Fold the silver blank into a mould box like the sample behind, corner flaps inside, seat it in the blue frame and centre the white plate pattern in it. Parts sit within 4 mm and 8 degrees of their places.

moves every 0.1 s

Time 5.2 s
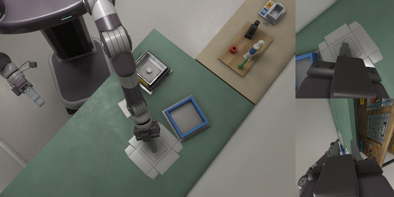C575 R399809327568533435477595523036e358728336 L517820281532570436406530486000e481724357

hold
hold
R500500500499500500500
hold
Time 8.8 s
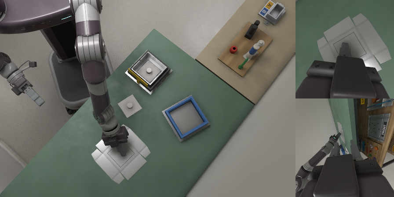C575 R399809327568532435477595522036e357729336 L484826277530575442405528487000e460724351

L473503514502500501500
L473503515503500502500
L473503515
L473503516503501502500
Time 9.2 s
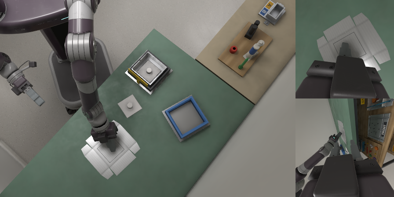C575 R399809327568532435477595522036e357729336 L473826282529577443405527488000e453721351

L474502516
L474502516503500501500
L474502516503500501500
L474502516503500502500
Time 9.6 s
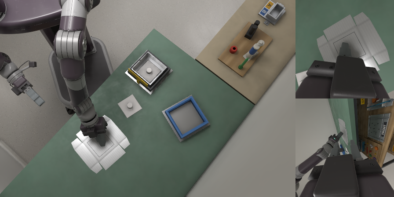C575 R399809327568532435477595522036e357729336 L462826288528579445404526488000e446717352

L474502516
L474502516503500502500
L474502515
L474502515503500501500
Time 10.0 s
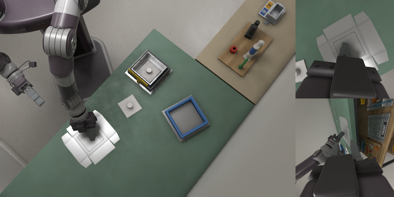C575 R399809327568532435477595522036e357729336 L451826293527581448404525489000e438715353

L475503515503500501500
L475503515
L476502515502500502500
L477502514503500502500
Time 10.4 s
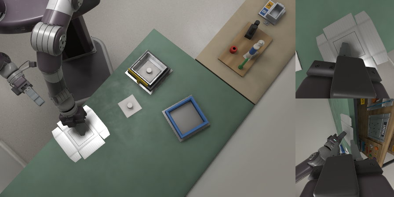C575 R399809327568532435477595522036e357729336 L440826299526582449404524489000e430713355

L480502513
L484502511502500501500
L490502508
L495502505
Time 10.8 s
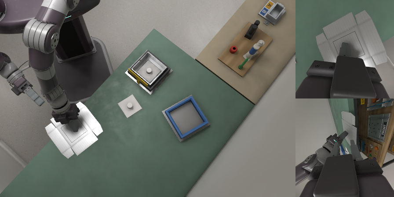C575 R399809327568532435477595522036e357728336 L432826303526584451403523489000e425713356

hold
L500502502
hold
L500498502
L500492502
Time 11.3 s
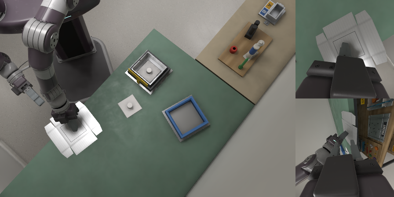C575 R399809327568532435477595522036e357729336 L432826303525584452403523490000e425712356

L501484502
L501477502
L501476502
L501480502
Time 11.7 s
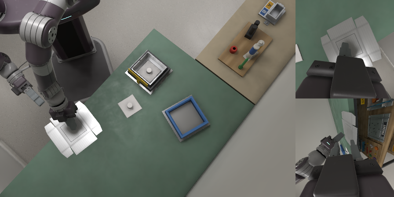C575 R399809327568532435477595522036e357728336 L432818304525584452403523490000e426704358

L501487501
L501494501
hold
L500499501
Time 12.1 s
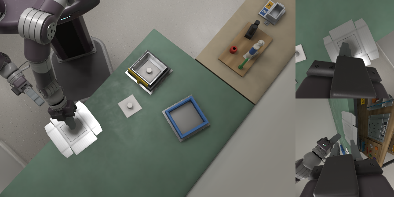C575 R399809327568532435477595522036e357728336 L432814303525584452403523490000e426701359

hold
hold
R501498498498501498500 L501500497497507497500
R502498495496502497500 L499501492494516494500
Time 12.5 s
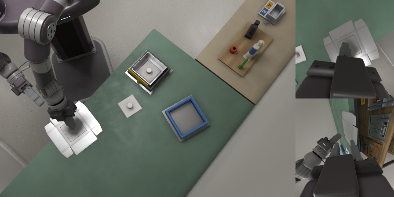C575 R399809327568531434478595521036e357729336 L432814303525583450403525493000e426702358

R502498493495503496500 L497501490492522493500
R502497493494503495500 L495501491490526495500
R501497493494503495500 L492501494490529498500
R500498492493504494500 L490501498491529502500
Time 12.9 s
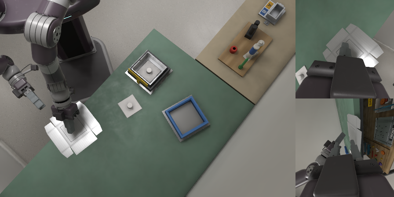C575 R400808323567520429485598514036e360734337 L430815298509573433409534525000e430706357

R500499492494504494500 L489503502493526504500
R500500494495503495500 L491506505496522505500
R500500495495503495500 L495509504498514504500
R499499496496503496500 L498510503499506502500
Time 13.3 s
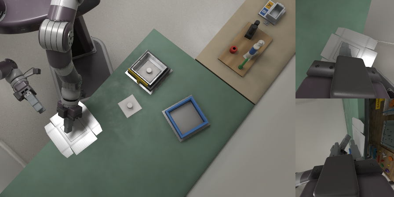C575 R399808320565510425493600507036e362740338 L426818299484569429419532549000e438710355

R499499498497502498500 L500507502
R500499500
hold
hold
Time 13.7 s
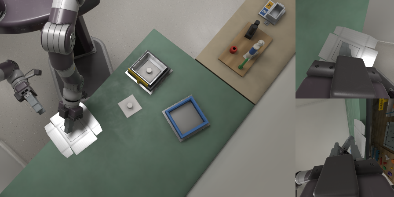C575 R399808319563505423496600504036e363742338 L426820299482568429420531551000e439712355

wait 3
L501500501
hold
L501499501
hold
hold
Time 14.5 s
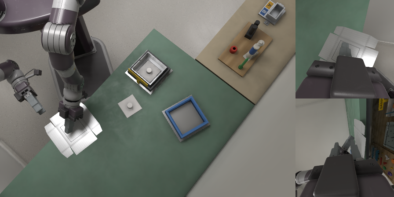C575 R399808319563505423496600504036e363742338 L426820299482568429420531551000e439712355

R506508506500500499500
R512518510499500499500
R516524513498500499500e527526520
R519527514498500498500e530529528 Le500500499
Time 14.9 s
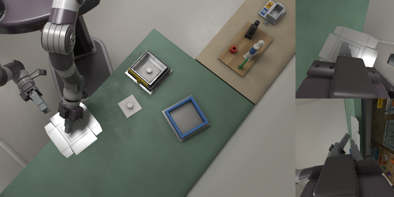C575 R403815322564503423498600502036e370750342 L426820299482568429420531551000e439712355

R519527514498500498500e531528530 Le500500498
R519525511499501499495e528524530 Le500500498
R518517502e521513523
R516508492500500500497e514504512 Le500501499
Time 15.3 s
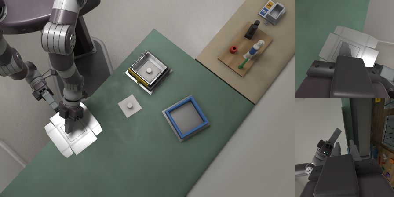C575 R412826325564500423500600500031e381760355 L426820299482568429420531551000e439712354

R514503488e508499504
R511501488501500500490e507498500 Le500500499
R507500493
R503499498
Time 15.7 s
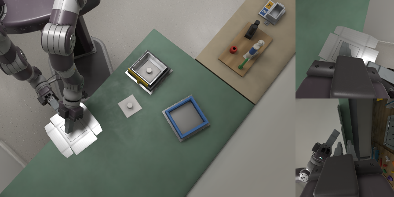C575 R416827320564499423501600500018e384760355 L426820299482568429420531551000e439712354

hold
R500499501
hold
R500499500499500500482
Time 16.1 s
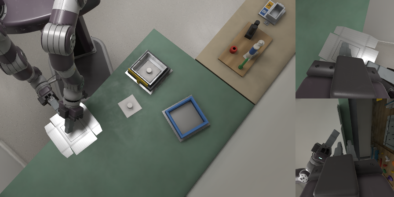C575 R417827320564500423500600500018e385759355 L426820299482568429420531551000e439712354

hold
hold
hold
hold
hold
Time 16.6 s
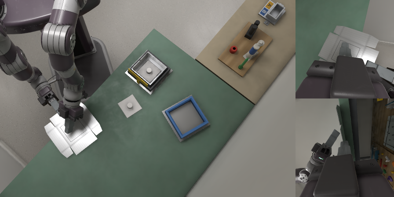C575 R417827320564499423500600500000e384760355 L426820299482568429420531551000e439712354

R499494502 L506489506
R499487503 L513478511500501501500
R501478503501500500500 L519469514
R503470501503501499500 L522462515500502502510
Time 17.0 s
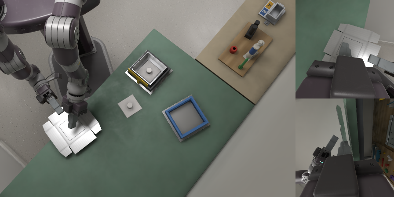C575 R416820320563501423500600501000e385754354 L432810304480568429420531552000e443704355

R508462499505502498500 L522454510500505505507
R512457496507502497500 L521450504500508507503
R515453494509502496500 L522447501500510509500
R516452494509502496500e512440510 L522446501500511509507e522478514
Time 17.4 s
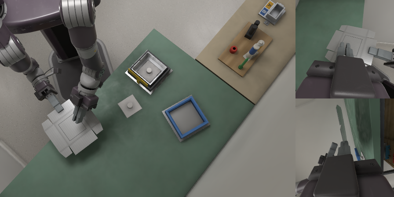C575 R422801318561508421505599514000e392733353 L442788305465564432424522561012e458686362

R516452495509502496500 L521445500500511509500e531468526
R515451494510503495500 L521445501501512510504e527472527
R514451494510503495500 L524447503501511509500
R515451494509502496500 L526450504501511509503
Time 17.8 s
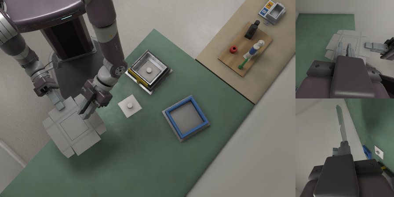C575 R428781315559517421511595528000e395706359 L452765305446558439432513572019e470673374

R516452494509502496500 L529456507501512510500
R516452494510503496500 L533460511501512510503
R515452494510503496500 L535462514501512510500
R514454495509502496500 L534464514500512510500
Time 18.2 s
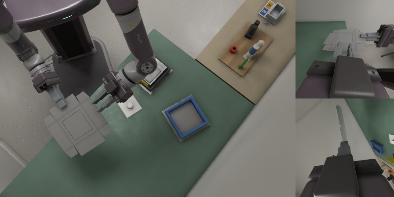C575 R435760312557525422518589542000e392681369 L467748309428549451445503583022e480670380

R512460496508501497500 L530470513500510509500
R508470497506501497500 L523477510501508507500
R504482498503501498500 L512486505
R501492499 L503494502500502502503
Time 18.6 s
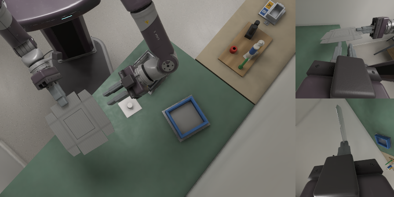C575 R439749311557529423521585548000e386669375 L475740312420544458453498588022e487673382

hold
L499498501
hold
hold
hold
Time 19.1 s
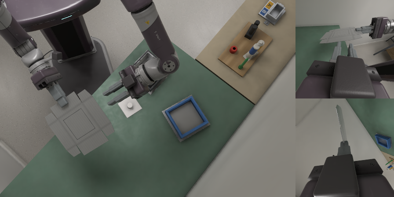C575 R439749311557529423521585548000e386669375 L475740312420543458453498588025e488673382

hold
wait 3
L497499501
R498499501
hold
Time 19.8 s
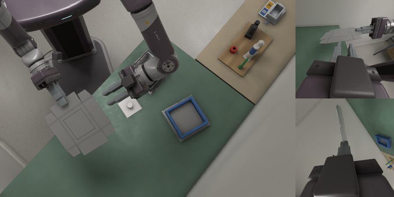C575 R438749311557529423521585548000e386669375 L475740312420543458453498588025e488673382

hold
hold
L496499502489505494500
L492498505478510488500
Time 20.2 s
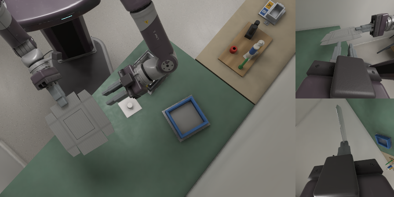C575 R438749311557529423521585548000e386669375 L474739313420543458458511590025e487673382

L487497508470515484500
L483496511464519482500
L482497512462520480500
L482497512463520480500
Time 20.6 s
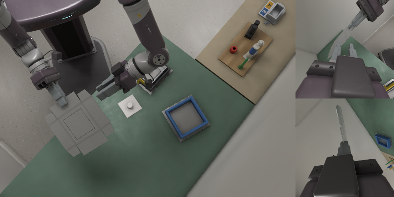C575 R438749311557529423521585548000e386669375 L467738317421543457493564577025e484668385

L481498510467519482500
L481501506472515486497
L479505500483509492500
L479506494496502498497
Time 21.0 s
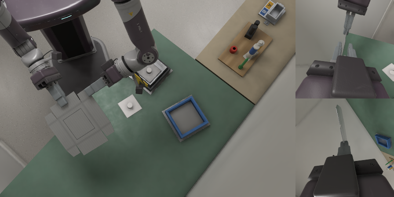C575 R438749311557529423521585548000e386669375 L459740318421543457518584551019e479666385

L485504493510495505500
L491500494521489511497
L496496495529485515500
L499494496533482517497
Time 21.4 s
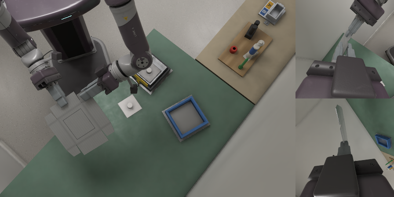C575 R438749311557529423521585548000e386669375 L455740315420543458493563577013e477666383

L501495495536480518500
L502496494537480519497
L502497493538480520500
L503498493538479520497
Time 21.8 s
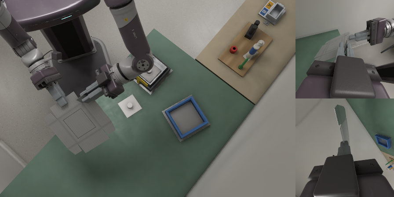C575 R438749311557529423521585548000e386669375 L456739312420543457455506589005e477667382

L503499494538479519500
R499499501 L503500495536480519497
L503501497528485515500
L502501498517491509506
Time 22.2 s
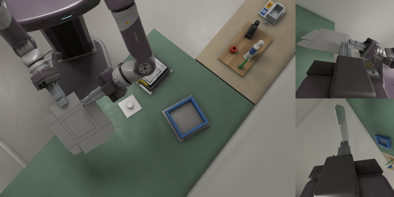C575 R438749311556529423521585548000e386669375 L458739310420543458440455566000e478669381

L499499501498501499500
L497497504480510490514
L496497507469516484500
L497497508465518481508
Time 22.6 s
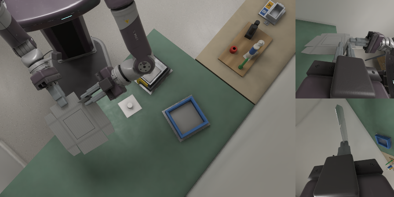C575 R438749311557529423521585548000e386669375 L457739311420543457445480581015e478668382

L502495510468517483500
L509494511472515485500
L517498507475514487500
L523502499476514487500
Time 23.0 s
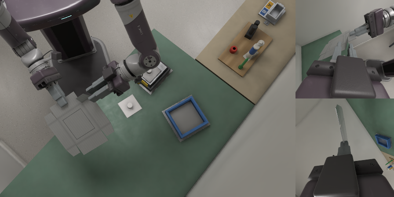C575 R438749311557529423521585548000e386669375 L461737314421543457467530590023e480667384

L527510487475514487500
L528517475473514486500
L528520467472515485500
L528518465472514485500
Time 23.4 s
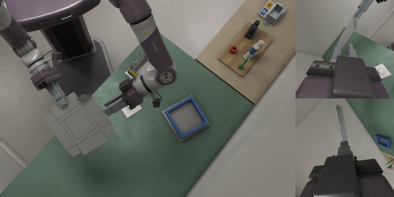C575 R438749311557529423521585548000e386669375 L476745303420543458502571571023e488679377

L523515465475512487500
L514513468479510490500
L498512475486506493500
L483512481494502497500
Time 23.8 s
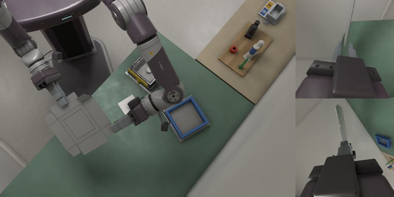C575 R439749311557529423521585548000e386669375 L479751290420543458520585549023e492696369

L475511485497500499500
L475511488497500499497
L481506491490504495500
L488501494482509491497
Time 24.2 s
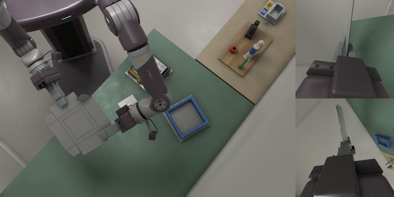C575 R438749311557529423521585548000e386669375 L471755285420543457525588541020e487699365

L493497497475514486500
L495494499469517483497
L495492500465519482500
L494492502463520481497
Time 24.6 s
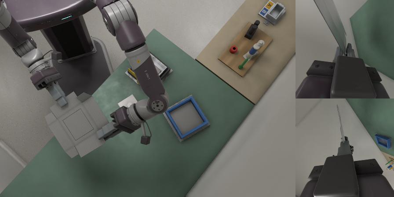C575 R438749311557529423521585548000e386669375 L469753284420543457553583484012e486698364

L494493504462521480500
L494494506462521480497
L493494507462521481500
L494495506465519482497
